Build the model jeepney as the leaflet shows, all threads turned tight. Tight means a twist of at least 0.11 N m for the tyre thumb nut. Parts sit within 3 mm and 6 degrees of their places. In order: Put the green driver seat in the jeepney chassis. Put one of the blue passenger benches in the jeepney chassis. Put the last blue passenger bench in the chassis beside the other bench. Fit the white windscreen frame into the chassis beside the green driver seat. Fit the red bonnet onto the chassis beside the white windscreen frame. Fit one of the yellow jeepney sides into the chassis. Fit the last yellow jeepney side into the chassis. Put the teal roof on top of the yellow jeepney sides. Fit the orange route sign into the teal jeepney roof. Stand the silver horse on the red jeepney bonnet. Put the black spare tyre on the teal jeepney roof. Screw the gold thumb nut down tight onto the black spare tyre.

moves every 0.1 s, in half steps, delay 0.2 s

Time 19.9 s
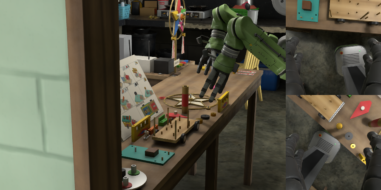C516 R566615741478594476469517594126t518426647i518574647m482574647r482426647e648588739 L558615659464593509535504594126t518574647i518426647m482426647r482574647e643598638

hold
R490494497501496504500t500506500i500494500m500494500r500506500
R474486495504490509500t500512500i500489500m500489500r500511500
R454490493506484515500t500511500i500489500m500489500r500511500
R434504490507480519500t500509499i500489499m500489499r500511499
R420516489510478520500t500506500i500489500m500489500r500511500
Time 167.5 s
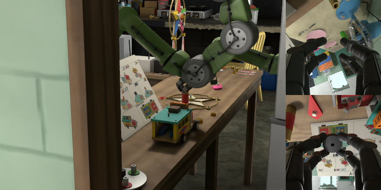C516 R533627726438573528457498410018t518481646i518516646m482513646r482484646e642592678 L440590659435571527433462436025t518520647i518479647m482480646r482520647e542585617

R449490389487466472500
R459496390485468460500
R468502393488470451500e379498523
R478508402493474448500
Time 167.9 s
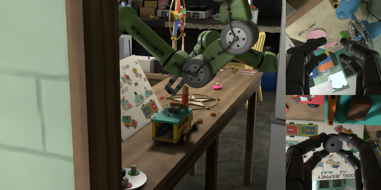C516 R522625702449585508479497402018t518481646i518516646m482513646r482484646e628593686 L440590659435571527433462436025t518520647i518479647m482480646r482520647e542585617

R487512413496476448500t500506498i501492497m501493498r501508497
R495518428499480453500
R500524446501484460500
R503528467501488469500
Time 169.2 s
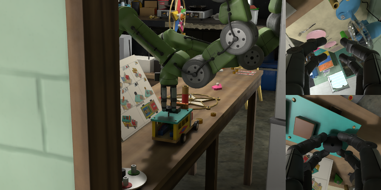C516 R520634678500600500503500400018t519482646i518516646m482513647r482484646e595586685 L440590659435571527433462436025t518520647i518479647m482480646r482520647e542585617

R503512500i501492497m501493497r501508498
R503520500i501492497m501493497r501508497
R503526500i501492497m501493497r501508497
R503520500i501492497m501493497r501508497
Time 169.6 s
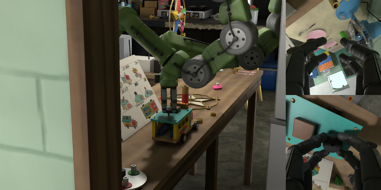C516 R520637678501600499503499400018t519482646i518516646m482513646r482484647e595587685 L440590659435571527433462436025t518520647i518479647m482480646r482520647e542585617

R503510500i501492497m501493497r501508497
Ri501492497m501493497r501508497
Ri501492497m501493497r501508497
Ri501492497m502493497r502508497
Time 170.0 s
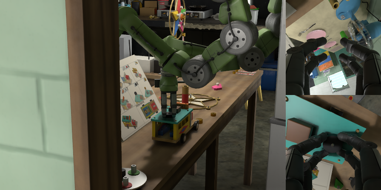C516 R520641678501600499502499400018t519482646i518516646m482514646r482484646e596588685 L440590659435571527433462436025t518520647i518479647m482480646r482520647e542585617

Ri502492497m502493498r502508497
Ri502492497m502493498r502508497
Ri502492497m502493498r502508497
Rt499505498i502491497m502492497r502508497
R504498501i502491497m502492497r502508497
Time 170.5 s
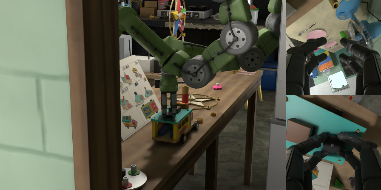C516 R520641678501600499502499400018t519482646i518516646m482514646r482484646e596588685 L440590659435571527433462436025t518520647i518479647m482480646r482520647e542585617

Ri502491497m502492497r502508497
Ri502492497m502492497r502508497
R503498500i502492497m502492497r502508497
Ri502492497m502492497r502508497
R503498500500498500500t500503499i501496499m501496499r501504499
Rt500501500i500499500m500499500r500501500
Rt500499500i500501500m500501500r500499500
Rt500498500i500502500m500502500r500498500
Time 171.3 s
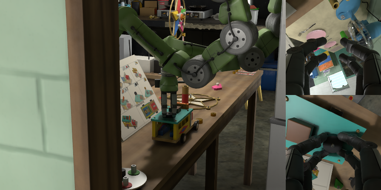C516 R520641678501600499503499400018t519482646i518516646m482514647r482484646e596588685 L440590659435571527433462436025t518520647i518479647m482480646r482520647e542585617

Rt500497500i500502500m500502500r500498500
Rt500497500i500503500m500503500r500497500
Rt500491500i500510500m500513500r500490500
Rt500493500r500490500
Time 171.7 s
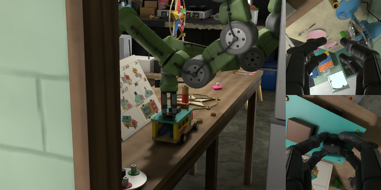C516 R520641678501600499503499400023t519479646i518518646m482516647r482482647e596588685 L440590659435571527433462436025t518520647i518479647m482480646r482520647e542585617

R503490500
R503472500
R507458507499502507500r500499500
R515448516499504516500i500501500
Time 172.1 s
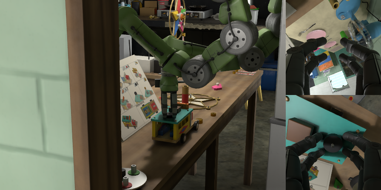C516 R520640678501600499503499400039t519472646i518527647m482527647r482473647e596588685 L440590659435571527433462436025t518520647i518479647m482480646r482520647e542585617

R529452534498504523500
R545462554499504528500
R556476569502506531500
R559486575507506531500
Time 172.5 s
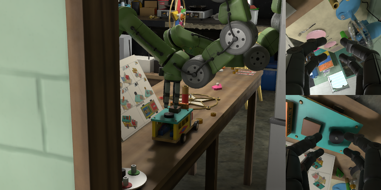C516 R523630682490600499501499400041t519471646i518528647m482529647r482471647e604588687 L440590659435571527433462436025t518520647i518479647m482480646r482520647e542585617

R562494577511506529500
R562500580513508525500
R564504582515510519500
R565508583519510512500
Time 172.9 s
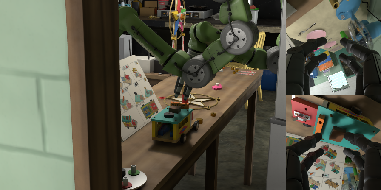C516 R536626701465594504496503400041t519471646i518528647m482529647r482471647e633591685 L440590659435571527433462436025t518520647i518479647m482480646r482520647e542585617

R564512584520510505500
R561514585520510499500
R560518583517510491500e501506466 Le500498500
R561524582512512484500
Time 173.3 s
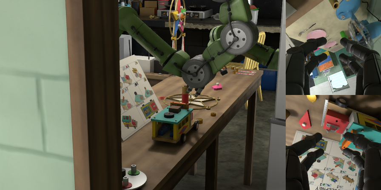C516 R550627720459589519489515402041t519471646i518528647m482529647r482471647e644590676 L440590659435571527433462436025t518520647i518479647m482480646r482520647e542585617

R558526582507512477500
R554530581500510473500
R552536577493510472500
R548540573489508471500
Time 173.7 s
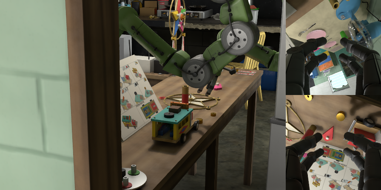C516 R562632736470591527484523404041t519471646i518528647m482529647r482471647e639592673 L440590659435571527433462436025t518520647i518479647m482480646r482520647e542585617

R543546566483508471500
R538552559479508473500
R531556549479506476500
R523558534478506480500
